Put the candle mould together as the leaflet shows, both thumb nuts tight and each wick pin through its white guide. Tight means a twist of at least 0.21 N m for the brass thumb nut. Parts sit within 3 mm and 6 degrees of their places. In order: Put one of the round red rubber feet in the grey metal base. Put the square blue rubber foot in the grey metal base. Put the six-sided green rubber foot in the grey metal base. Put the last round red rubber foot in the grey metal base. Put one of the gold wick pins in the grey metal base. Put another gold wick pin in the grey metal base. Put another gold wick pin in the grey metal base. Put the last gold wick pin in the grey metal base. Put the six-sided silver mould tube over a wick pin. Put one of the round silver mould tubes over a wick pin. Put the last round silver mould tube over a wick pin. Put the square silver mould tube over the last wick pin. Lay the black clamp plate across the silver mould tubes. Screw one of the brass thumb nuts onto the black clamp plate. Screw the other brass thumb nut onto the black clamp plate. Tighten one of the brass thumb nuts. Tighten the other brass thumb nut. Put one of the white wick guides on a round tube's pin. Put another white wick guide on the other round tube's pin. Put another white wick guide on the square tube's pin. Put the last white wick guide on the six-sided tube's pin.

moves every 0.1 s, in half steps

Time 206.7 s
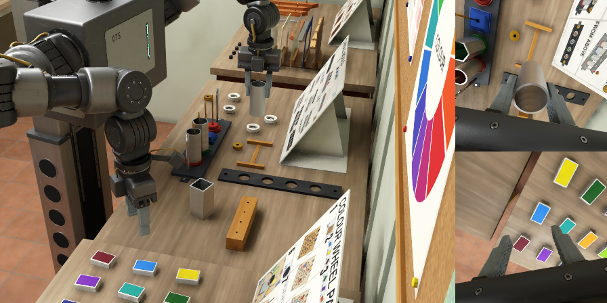C531 R455682470500600500548500412060e405596440 L521668593500600500598500480043e529571648

L498492457
L500496469
hold
hold
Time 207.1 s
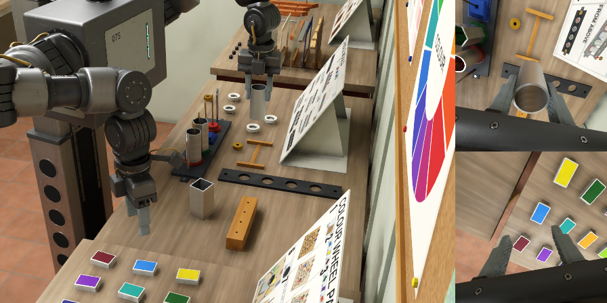C531 R455683470500600500548500412060e405596440 L521667586500600500598500480043e528571643

hold
hold
hold
L499498498
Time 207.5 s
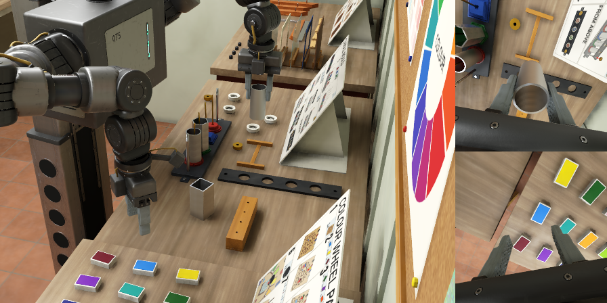C531 R455682470500600500548500412060e405596440 L521667586500600500598500480043e529571643

hold
hold
hold
B496500506
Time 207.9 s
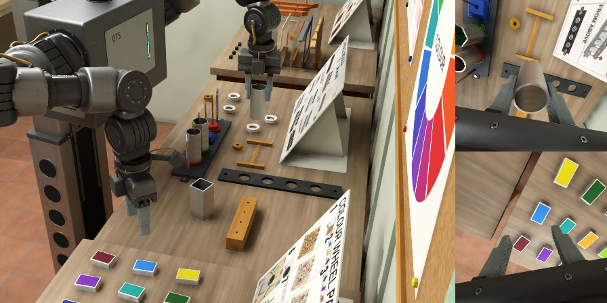C531 R455682470500600500548500412060e405596440 L521667586500600500598500480043e528571643

B487500520
B476499538
L494496508 B467498552
R498494509 B460498562
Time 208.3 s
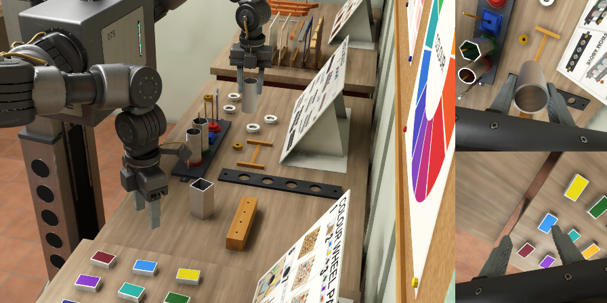C531 R459683478500600500556500417060e412596444 L513667600500600500600500490043e515571658

B457498566
L498500501 B459498564
B465498556
B472499543
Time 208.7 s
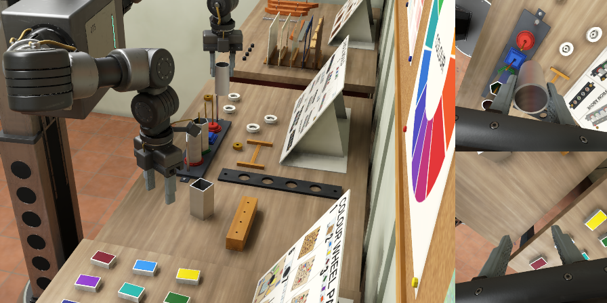C531 R464682496500600500570500429060e425596453 L494667626500600499600500509043e486571682

R501502498 L503500497 B483499525
R501502496
L507500494
L507502494e497492490
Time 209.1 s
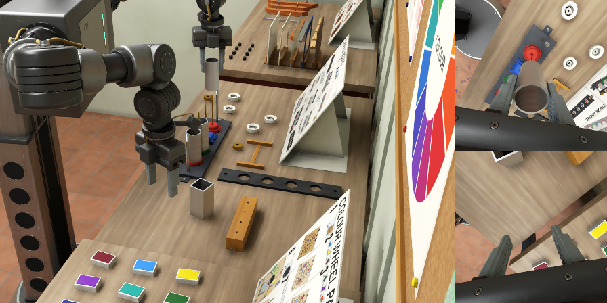C531 R464682500500600500574500432060e427596456 L489667631500600499599500513043e478571687

Le498494492
hold
hold
L498498501500500500500
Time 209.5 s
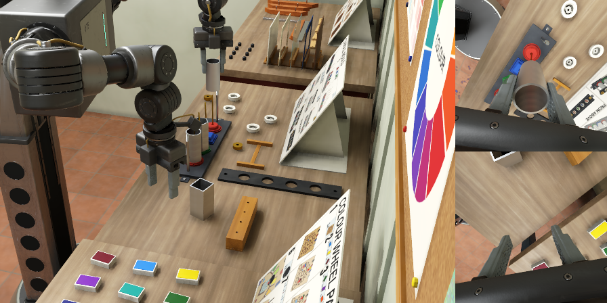C531 R464682500500600500574500432060e427596456 L489667631500600500599500513043e478570686

hold
R499500498
L500500500
L499498502
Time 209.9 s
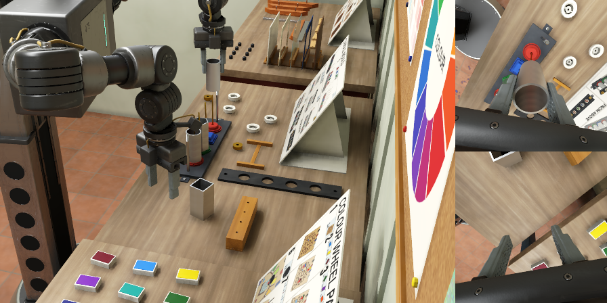C531 R464682499500600500574500432060e427596455 L489667631500600500599500513043e478570686

R501500502 L497498505
L496498509500498500500
L496500507
hold
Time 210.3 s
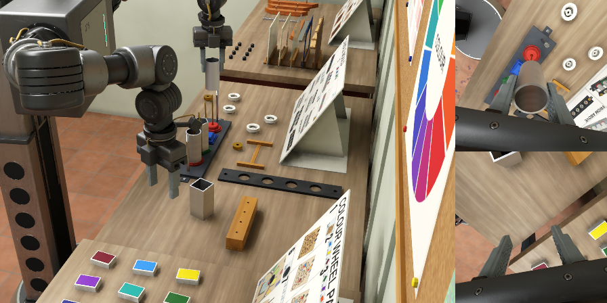C531 R465682500500600500574500432060e427596456 L489667632500600500599500514043e478570687

hold
hold
L502522499
L502546501
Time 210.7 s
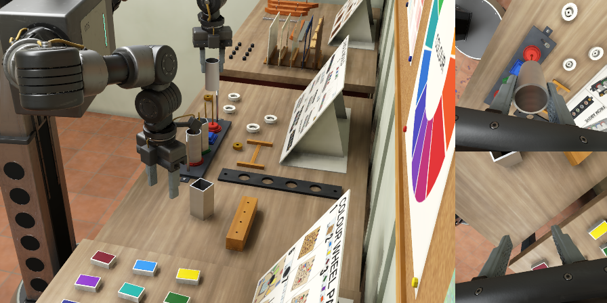C531 R464682499500600500574500432060e427596456 L488668632500600500599500514043e478571687

L502570501
L502584499
L502590499e536560481
L502588499e532558481
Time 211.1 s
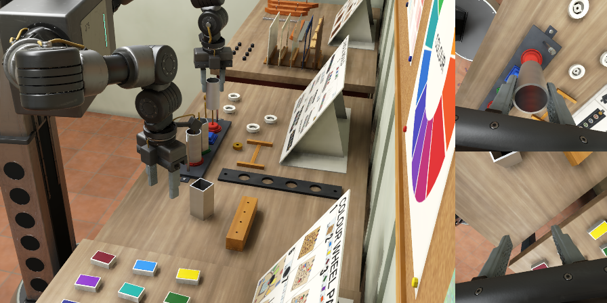C531 R465682500500600500574500432060e427596456 L489685632500600500599500514043e486583684

L500576500
L499560502
L498542501
L498530501
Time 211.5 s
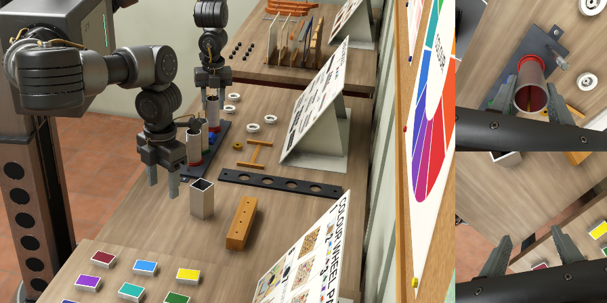C531 R465682500500600500574500432060e427596456 L489699632500600500599500514043e491593681

L500514500
hold
L500500500
hold
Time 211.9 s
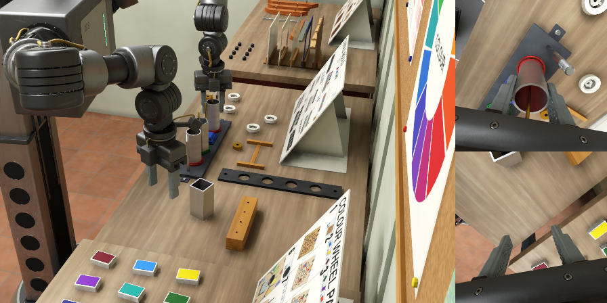C531 R465682499500600500574500432060e427596456 L489701632500600500599500514043e491595681

R501500504 L500500500500500500518
R511504518500498500500
R527510536500494500500
R547518562500492500500
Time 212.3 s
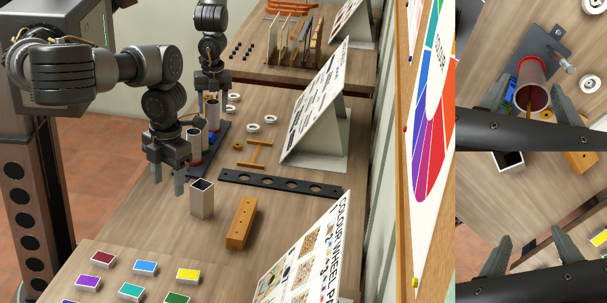C531 R468684505500600500575500434060e432595458 L489701632500600500599500514061e491595681

R561524583500490500500 L501498502
R565526592500488500500e600492574 L501480502
R563526590502488499500e593500580 L501458502
R549520569501492498500e567502562 L499430502
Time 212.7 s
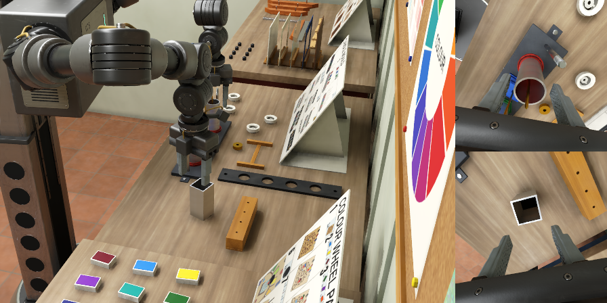C531 R482690523499600500580501441060e453594473 L489695632500600500599500514061e490591682

R531512545501494498500 L497414505
R515506523 L496422522
R504502507 L492446546
L492468581e461474582
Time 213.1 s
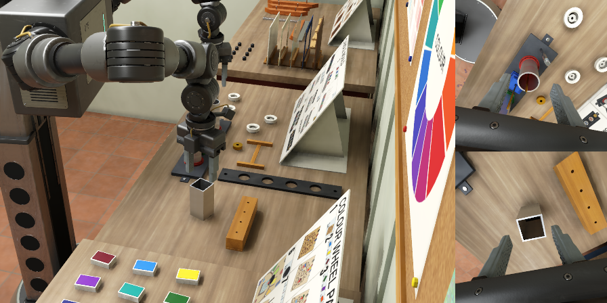C531 R485691527500600500581500442060e458595479 L488680639500600500599500514061e483580690

L489486609e455486604
L486492620e450504616
L485492623e447528627
L485494623e436536626
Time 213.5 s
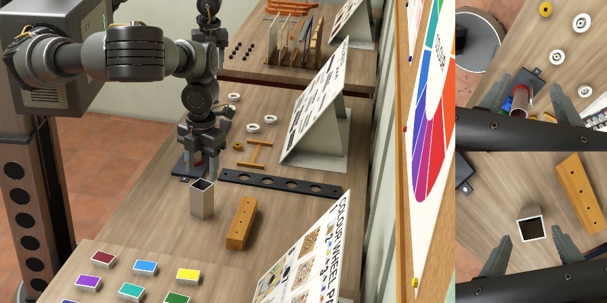C531 R485691528500600500581500442060e458595479 L485679664500600499599500514061e473581715

L487494624
L488494618
L487494608
L490496582
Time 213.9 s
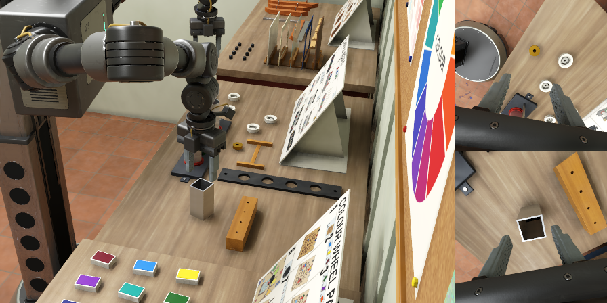C531 R485691528500600500581500442060e458595479 L482678688500600499599500514061e456588737

L495496555
L499498527
hold
hold
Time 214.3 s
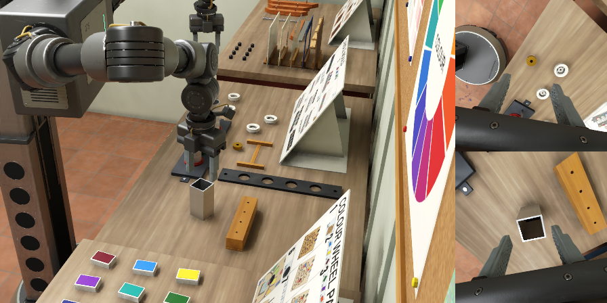C531 R485691527500600500581500442060e458595479 L482677693500600500599500514061e450591743

hold
hold
hold
R500518500
R499536498
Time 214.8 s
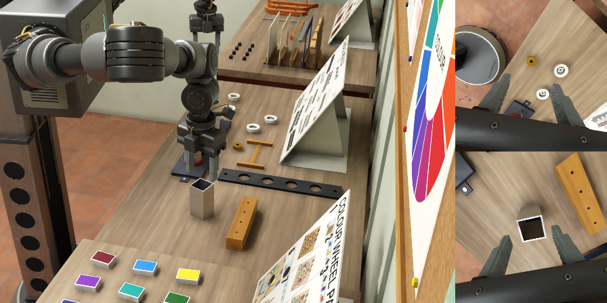C531 R485692528500600500581500442060e459596479 L482677693500600500599500514061e451591742

R499554498
R501560498
R500552500
R498536501
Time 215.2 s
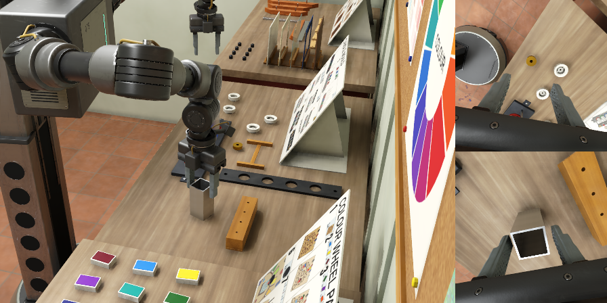C531 R485704527500600500581500442060e462604479 L482677693500600500599500514061e451591742

R498518501
hold
hold
hold
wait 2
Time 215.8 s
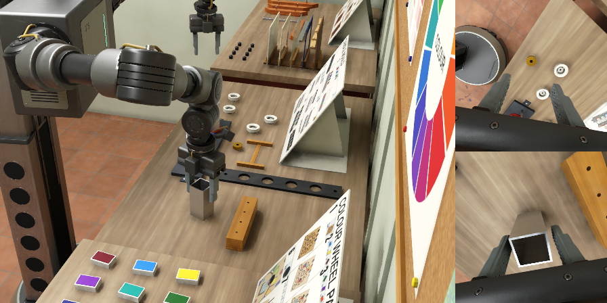C531 R485706527500600500581500442060e462606479 L482677693500600500599500514061e451591742

hold
R499500498
hold
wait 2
R498500501498500501460
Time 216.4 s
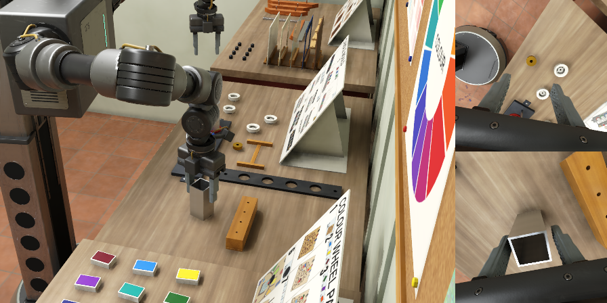C531 R485706527500600500581500442060e462606479 L482677693500600500599500514061e451591742

R498500501498500501460
R500498500500500500460
R500498500500500500460
R500500500500500500460
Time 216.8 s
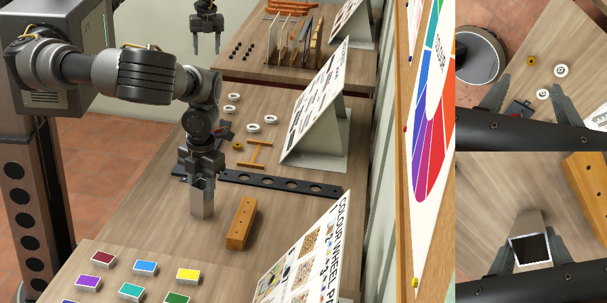C531 R484706527500600499581500442043e462606480 L482677693500600500599500514061e451591742

R500500500500500500490
R501488502500500500490
R499468504500500500490
R500446521500498500500e497454511
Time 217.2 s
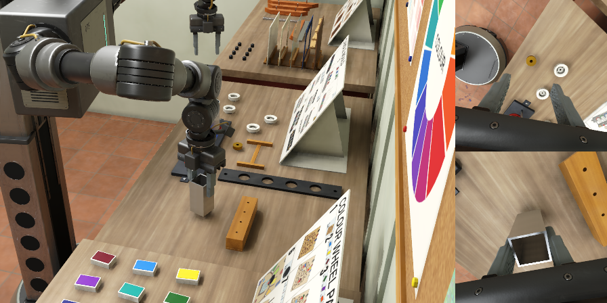C531 R485702528500600500581500442043e462604480 L482677693500600500599500514061e451591742

R499432548500494500500
R501424577500490500500
R501428599500488500500
R500432610500488500500
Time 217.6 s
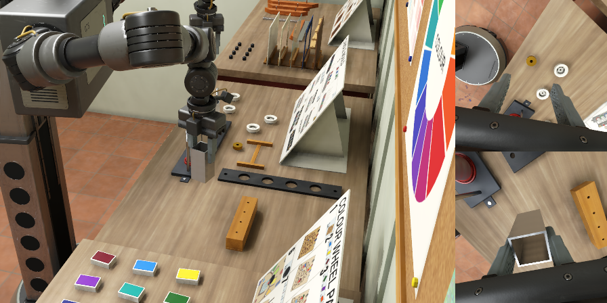C531 R485686545500600500586499448043e466592491 L482677693500600500599500514061e451591742

R499432613501488502500e527444594
R500432610501486502500e518444595
R500432610500486500500e512448594
R499438615502486499500e509456597
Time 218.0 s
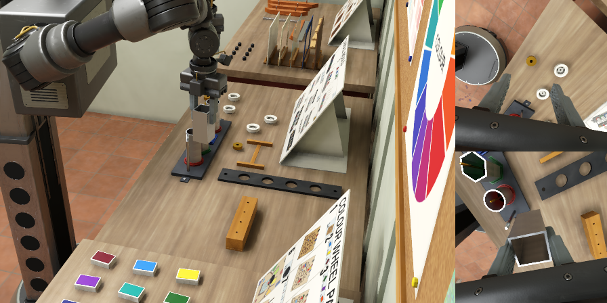C531 R484672569500600499590500457043e470581511 L482677693500600500599500514061e451591742

R501450620502486499500e509466604
R499470623500486500500e509480612
R499486629500484500500e510494622
R501496627502484499500e504502617
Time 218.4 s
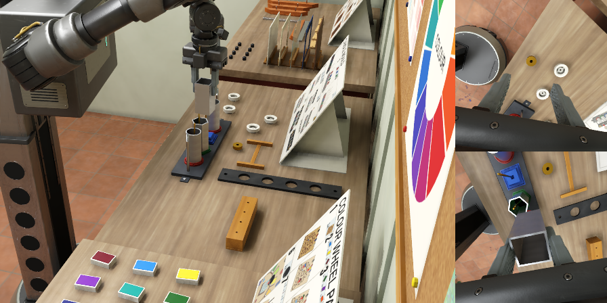C531 R484666596500600499595500467043e472576536 L482677693500600500599500514061e451591742

R501500620502486499500
R501502598502488499500
R499502571501492498500
R499502540499496498500
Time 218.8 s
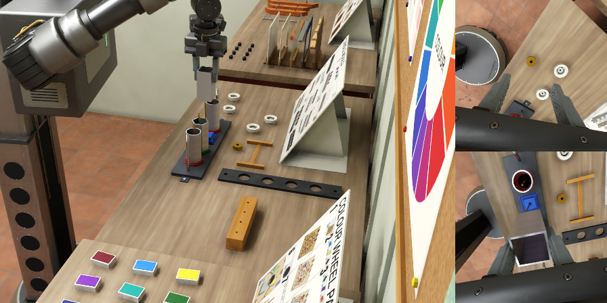C531 R484667615500600500597500474043e471577556 L482677694500600500599500514061e451591742

R501502516500498500500
hold
hold
hold
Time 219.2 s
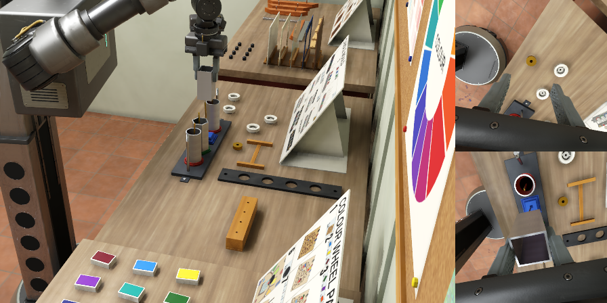C531 R484667616500600500597500475043e471578558 L482677693500600500599500514061e451591742

hold
R500520500
R500546500
R501570498
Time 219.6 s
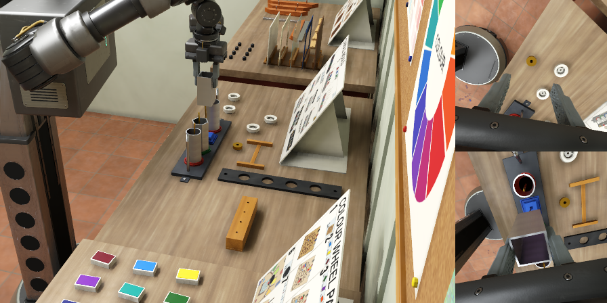C531 R485673616500600500597500475043e472581559 L482677693500600500599500514061e451591742

R502584499
R500590500
R500586500
R500574500
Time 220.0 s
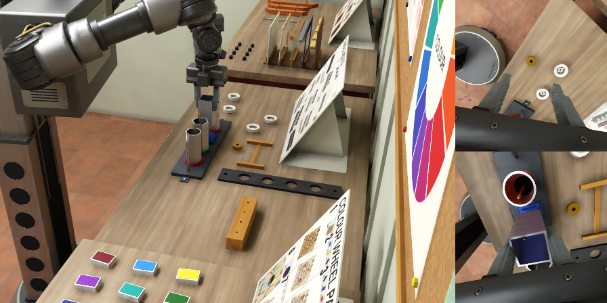C531 R485692616500600499597500475043e477593561 L482677693500600500599500514061e451591742

R499560498
R499542498
R500528500
R500514500
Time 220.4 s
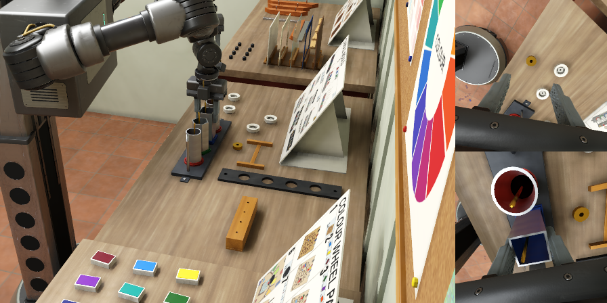C531 R485701616500600500597500475043e479601562 L482677693500600500599500514061e451591742

hold
hold
R499500498500500500517
hold
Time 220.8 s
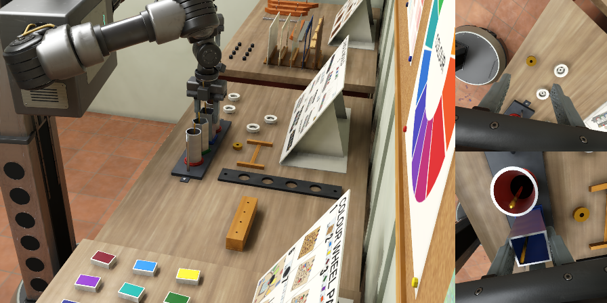C531 R485701616500600500597500475051e479601562 L482677693500600500599500514061e451591742

hold
hold
R500488500
R500468500
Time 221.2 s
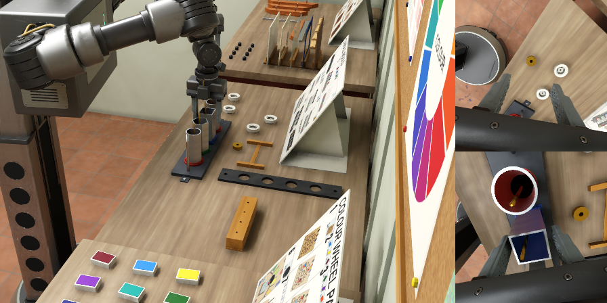C531 R485699616500600500597500475060e479601562 L482677693500600500599500514061e451591742

R500442500
R500414500e480434489
R503410495500504500500
R511426487500512500500
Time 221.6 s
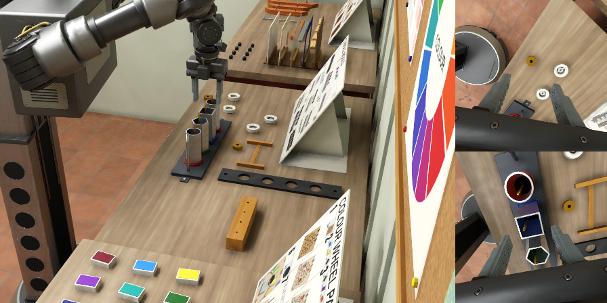C531 R485683615500600500596500473060e476589560 L482677693500600500599500514061e451591742

R529458469500526500500
R548486449500540500500
R562516433500552500500
R570536424500560500500
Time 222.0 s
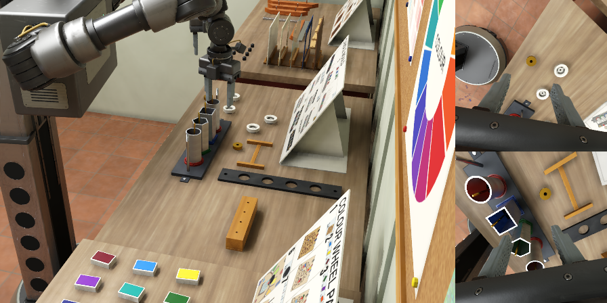C531 R496681604500600500583500444060e477588551 L482677693500600500599500514061e451591742

R575548419500566500500
R576554416500568500500
R575556419500566500500
R577558418499566498500
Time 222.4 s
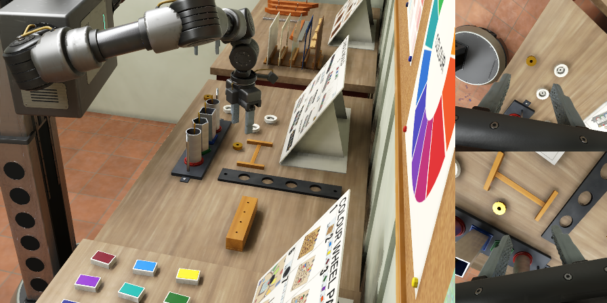C531 R512693587499600500546500411060e482599539 L482677693500600500599500514061e451591743

R575560419499566498500
R575558419499566498500
R573556419499566498500
R570554424499562498500
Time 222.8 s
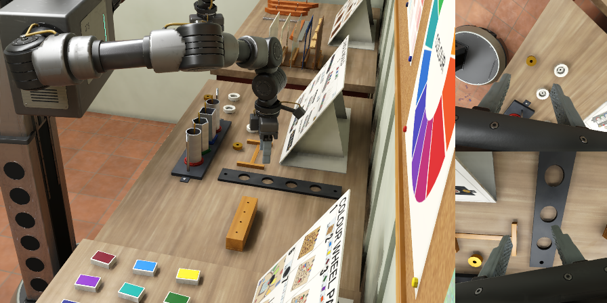C531 R528705569500600500499500400060e484611533 L482677693500600500599500514061e451591743

R559546436499550498500
R543532455499536498500
R524516475499522498500
R510506491
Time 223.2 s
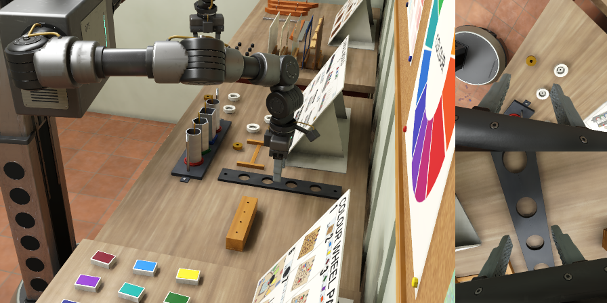C531 R536711561500600500475500403060e485620533 L482677693500600500599500514061e451591742

hold
R501498502500500500500
hold
hold
